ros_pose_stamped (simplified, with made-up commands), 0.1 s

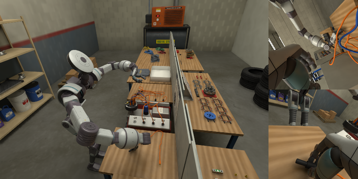R 624 -310 36, -10 -3 -99, -63 78 4, 13, tips 21 39 153, 33 73 155, 8 72 154. L 647 211 452, 86 -49 -15, 49 87 0, 44, tips 21 -26 153, 34 -91 154, 9 -91 154. Base. Camera 809 -1121 1148, -16 84 -52, 99 16 -4
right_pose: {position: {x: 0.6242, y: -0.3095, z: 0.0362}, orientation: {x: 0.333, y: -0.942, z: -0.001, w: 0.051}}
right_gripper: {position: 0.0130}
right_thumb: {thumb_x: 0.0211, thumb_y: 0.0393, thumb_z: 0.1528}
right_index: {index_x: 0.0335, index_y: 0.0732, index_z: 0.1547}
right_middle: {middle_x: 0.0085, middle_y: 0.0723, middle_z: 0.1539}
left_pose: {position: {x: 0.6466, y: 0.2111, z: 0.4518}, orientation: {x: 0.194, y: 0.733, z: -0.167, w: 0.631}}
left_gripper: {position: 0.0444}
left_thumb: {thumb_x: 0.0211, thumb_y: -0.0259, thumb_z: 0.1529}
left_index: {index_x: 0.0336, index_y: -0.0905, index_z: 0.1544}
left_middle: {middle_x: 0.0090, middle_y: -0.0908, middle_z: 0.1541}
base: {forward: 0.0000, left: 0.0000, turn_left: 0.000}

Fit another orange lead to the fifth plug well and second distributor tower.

right_pose: {position: {x: 0.6230, y: -0.3086, z: 0.0662}, orientation: {x: 0.329, y: -0.943, z: -0.006, w: 0.050}}
right_gripper: {position: 0.0000}
right_thumb: {thumb_x: 0.0241, thumb_y: 0.0653, thumb_z: 0.1438}
right_index: {index_x: 0.0315, index_y: 0.0582, index_z: 0.1497}
right_middle: {middle_x: 0.0084, middle_y: 0.0603, middle_z: 0.1489}
left_pose: {position: {x: 0.6459, y: 0.2113, z: 0.4519}, orientation: {x: 0.194, y: 0.732, z: -0.166, w: 0.631}}
left_gripper: {position: 0.0441}
left_thumb: {thumb_x: 0.0213, thumb_y: -0.0265, thumb_z: 0.1529}
base: {forward: -0.0001, left: -0.0001, turn_left: 0.000}
